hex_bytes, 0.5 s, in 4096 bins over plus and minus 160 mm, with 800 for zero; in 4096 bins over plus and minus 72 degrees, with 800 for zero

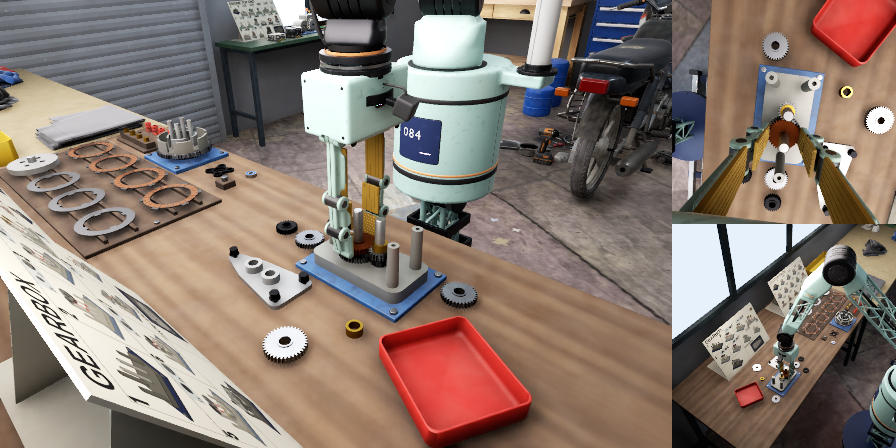R 21 358 588, 0 100 0, -69 0 -72, 52. Base. Camera 1245, -2 50 86, 100 3 0

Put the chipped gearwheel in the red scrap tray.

89783E408800800800C27800800800
